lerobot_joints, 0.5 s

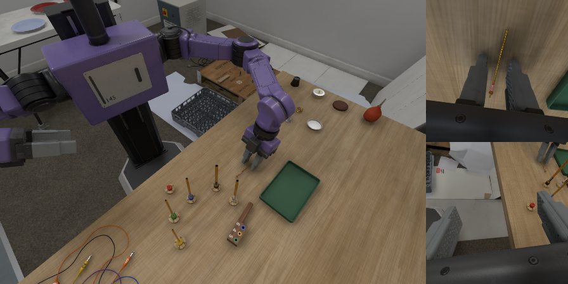R joints 141 97 65 128 122 83 -99, 362 -222 192, 11 88 -47, 90 11 41, 94. L joints 91 41 95 76 69 103 98, 603 180 16, 3 -26 -97, 100 10 0, 26. Torso joints 615. Camera 808 -123 572, -49 37 -79, 60 80 0
{"right_j1.pos": 140.6, "right_j2.pos": 97.1, "right_j3.pos": 65.3, "right_j4.pos": 128.1, "right_j5.pos": 122.3, "right_j6.pos": 82.9, "right_j7.pos": -98.6, "right_grip.pos": 100, "left_j1.pos": 91.2, "left_j2.pos": 41.2, "left_j3.pos": 95.0, "left_j4.pos": 76.0, "left_j5.pos": 69.2, "left_j6.pos": 103.3, "left_j7.pos": 98.3, "left_grip.pos": 27, "t1.pos": 614.8}

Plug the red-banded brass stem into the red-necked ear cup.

{"right_j1.pos": 140.6, "right_j2.pos": 97.0, "right_j3.pos": 65.3, "right_j4.pos": 128.0, "right_j5.pos": 122.4, "right_j6.pos": 82.9, "right_j7.pos": -98.6, "right_grip.pos": 100, "left_j1.pos": 91.0, "left_j2.pos": 41.2, "left_j3.pos": 95.0, "left_j4.pos": 76.0, "left_j5.pos": 69.2, "left_j6.pos": 103.0, "left_j7.pos": 98.4, "left_grip.pos": 0, "t1.pos": 614.7}
